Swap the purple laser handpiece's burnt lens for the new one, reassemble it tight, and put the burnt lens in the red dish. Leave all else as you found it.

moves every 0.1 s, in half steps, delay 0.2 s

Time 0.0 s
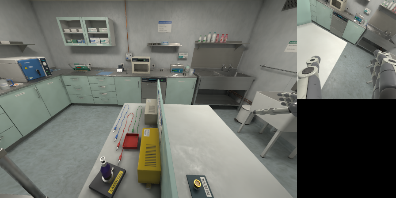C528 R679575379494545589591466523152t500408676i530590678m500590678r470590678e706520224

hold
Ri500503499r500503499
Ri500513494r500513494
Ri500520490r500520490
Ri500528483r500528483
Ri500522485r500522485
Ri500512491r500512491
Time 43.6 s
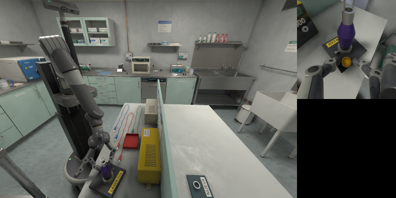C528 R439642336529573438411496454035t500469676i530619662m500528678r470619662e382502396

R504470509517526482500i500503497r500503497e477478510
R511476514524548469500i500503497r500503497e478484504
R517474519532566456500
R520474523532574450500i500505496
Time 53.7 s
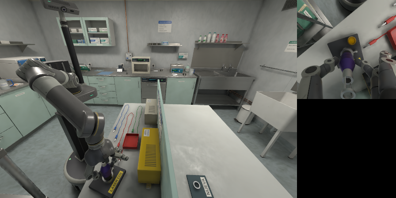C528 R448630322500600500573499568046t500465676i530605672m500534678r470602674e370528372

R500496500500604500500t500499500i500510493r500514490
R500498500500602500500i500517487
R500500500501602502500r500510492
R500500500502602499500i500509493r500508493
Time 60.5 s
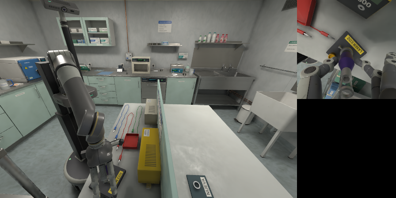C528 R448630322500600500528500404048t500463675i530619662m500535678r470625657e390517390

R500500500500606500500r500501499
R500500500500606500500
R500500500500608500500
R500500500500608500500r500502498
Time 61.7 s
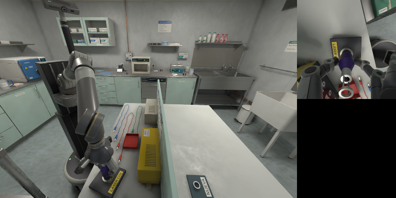C528 R448629322500600501414500550044t500465675i530624657m500532678r470622659e406521402

R500500500500500500500t500509498i500498501m500486496r500501499
R500500500t500519494i500495504m500470489r500497502
R500500500500496500500t500528490i500493506m500458481r500494505
R500498500500476500500i500492506m500460482r500492506
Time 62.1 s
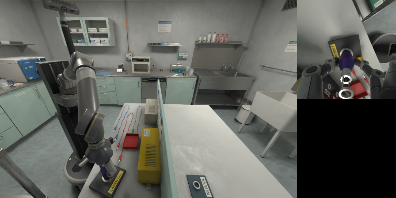C528 R448630322500600500419500559039t500467675i530624658m500530677r470622659e407521403

R500498500500452500500i500492506m500461483r500494504
R500498500499424498500t500524492i500492506m500464485r500496503
R500498500499404498500t500522492i500492505m500466486r500499500
R500498500500394500500t500521493i500492505m500468488r500501499
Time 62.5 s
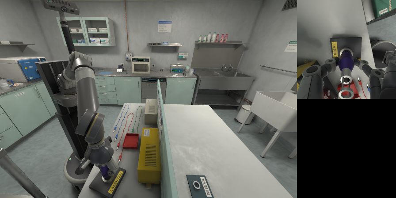C528 R448630322500600500407500536036t500469675i530614665m500528677r470608670e406521402

R500498500500392500500t500520493i500492505m500469488
R500498500499392498500t500520494i500492505m500470489r500495503
R500498500499394498500t500519494i500492505
R500498500500394500500i500494503m500471489r500495503
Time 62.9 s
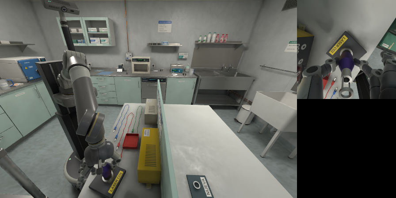C528 R448630322500600500409500457036t500469675i530604672m500528677r470608670e401519398

R500498500500392500500i500497501
R498498501500392500500e469496476
R498498501500392500500t500518494i500498501m500472490r500498501
R498498501502394499500i500497501
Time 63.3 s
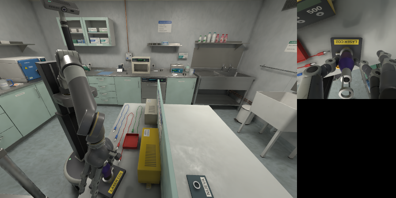C528 R448630322500600500470500405036t500469675i530597675m500528677r470603673e396517394

R498498501502394499500
R498498501500392500500r500498501
R497498500500392500500
R499498498500394500500
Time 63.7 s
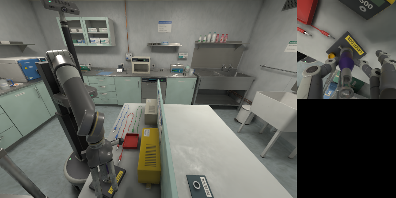C528 R448630322500600500550500413036t500469675i530594676m500528677r470601674e390517389

R499498498500398500500
R499498498500398500500
R499498498500398500500
R499498498500398500500t500518495m500473491r500499500
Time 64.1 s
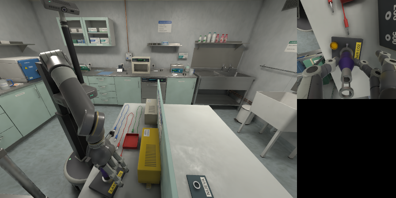C528 R448630322500600500597500476036t500469675i530594676m500528677r470600675e386518386

R499498498500398500500
R499498498500398500500
R499498498499398498500t500517495r500497501
R500498500499408498500t500508498m500486496r500499501
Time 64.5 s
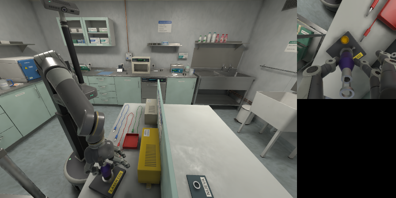C528 R448629322500600501585500552036t500469675i530594676m500529678r470599675e382519383

R500500500498426501500t500499500m500499500r500501500
Rt500498500m500501500
R500500500500516500500t500497500m500502500
R500500500500558500500t500497500m500503500e504498502
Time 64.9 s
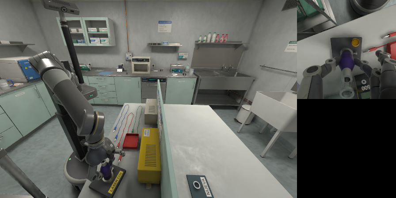C528 R448629322500600500539500592039t500468676i530594676m500530678r470599675e379520380

R500500500500584500500t500497500
R500500500500598500500
R500500500500604500500
R501498502502604499500i500509496m500501500r500507496
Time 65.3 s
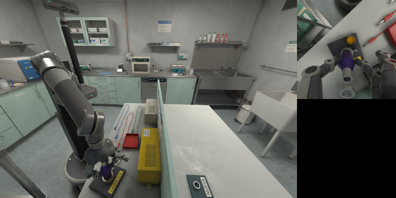C528 R448629322500600500570500571045t500465676i530594676m500533678r470599675e380520381

R500500503502604499500t500499500i500517491r500514491
R498500501501606502500i500517491r500519487
R500500500501604502500t500499500i500516489r500515490
R500500500500604500500i500514489r500512491
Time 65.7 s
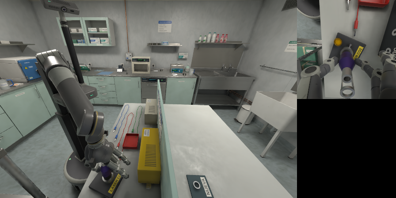C528 R448629322501600500600499499047t500464676i530602673m500534678r470605672e384518384

R500500500500606500500i500511491r500507494
R500498500500604500500i500508494r500504496
R500498500500604500500
R500500500500604500500
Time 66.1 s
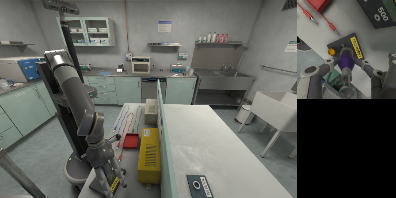C528 R448629322500600500560500420047t500463676i530622659m500534678r470622659e388517388

R501500502500604500500r500501499e515500514
R501500502500604500500
R499500498500604500500
R500500500500604500500
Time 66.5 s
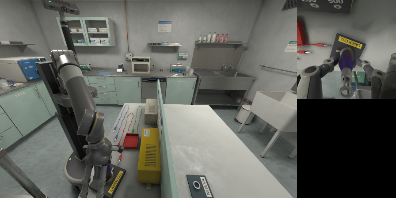C528 R448629322500600500484500401047t500463676i530625657m500534678r470624657e393517392

R501500502500604500500
R500500500500604500500
R500500500500604500500
R500500500500596500500t500504500m500495500
